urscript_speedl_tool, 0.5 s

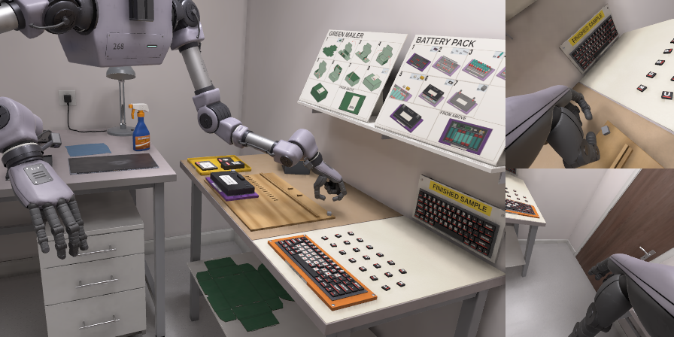R -328 378 685, 0 100 0, 82 0 -57, 96, tips 15 -12 123, 26 105 124, 5 106 125, -16 106 122, -40 102 103. L 287 538 1313, 3 100 0, -100 3 -8, 10, tips 15 -29 108, 22 -64 109, 5 -43 74, -11 -40 66, -27 -38 60. Base. Camera 593, 2 32 95, 100 -6 0

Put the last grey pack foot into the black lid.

speedl(in_tool([0.000, 0.000, 0.000, 0.00, 0.00, 0.00]), a=5) # right
rq_move(0) # right
set_thumb([0.000, 0.000, 0.000]) # right
set_index([0.000, 0.000, 0.000]) # right
set_middle([0.000, 0.000, 0.000]) # right
set_ring([0.000, 0.000, 0.000]) # right
set_little([0.000, 0.000, 0.000]) # right
speedl(in_tool([0.011, -0.009, 0.041, 0.00, 0.00, 0.01]), a=5) # left
rq_move(228) # left
set_thumb([0.000, 0.000, 0.000]) # left
set_index([0.000, 0.000, 0.000]) # left
set_middle([0.000, 0.000, 0.000]) # left
set_ring([0.000, 0.000, 0.000]) # left
set_little([0.000, 0.000, 0.000]) # left
set_base([0.000, 0.000, 0.000])
